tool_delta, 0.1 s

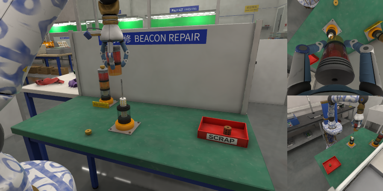R -121 109 699, 0 100 0, 2 0 100, 51, tips 0 -33 146, 30 17 146, -29 17 146. Base. Camera 389, -1 33 94, 100 3 0

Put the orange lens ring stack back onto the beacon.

R479491505501499499485t500509497i487493496m513493496 B500500500
